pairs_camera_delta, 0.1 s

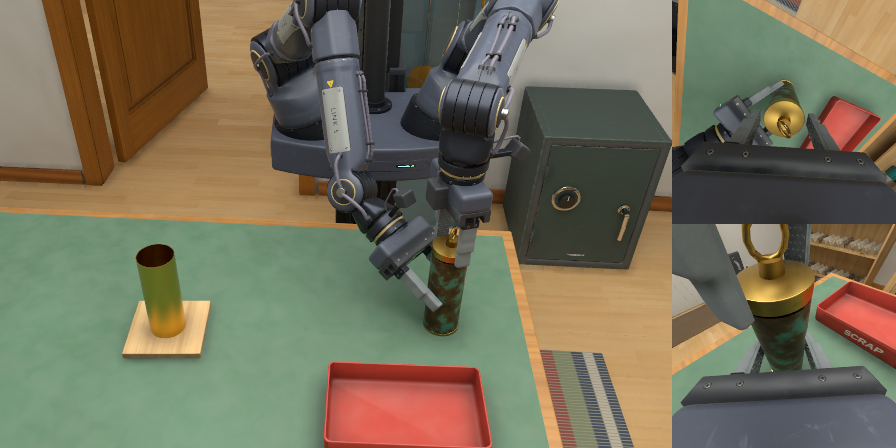R 172 108 1066, 65 73 -20, -67 43 -61, 55. L 174 29 1010, -1 81 59, 26 57 -78, 67. Base. Camera 1623, 1 -81 -59

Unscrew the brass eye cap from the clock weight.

R: position x=+0 y=+0 z=+0 rotation rx=+0.0 ry=+0.0 rz=+0.0 grip=-6 | L: position x=-1 y=+0 z=+0 rotation rx=-0.3 ry=+22.6 rz=+16.5 | base forward=+0 left=+0 turn_left=+0.0
